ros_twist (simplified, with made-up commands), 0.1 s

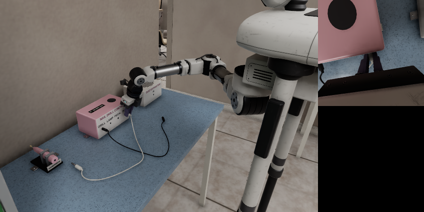R 775 114 53, 33 5 -94, 17 -99 0, 13. Base. Camera -17 759 648, 59 -65 -48, -74 -67 0

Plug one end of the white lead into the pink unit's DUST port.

twist: {linear: {x: 0.000, y: 0.000, z: 0.000}, angular: {x: 0.00, y: 0.00, z: 0.00}}
gripper: {position: 0.000}
cmd_vel: {linear: {x: 0.000, y: 0.000}, angular: {z: 0.00}}
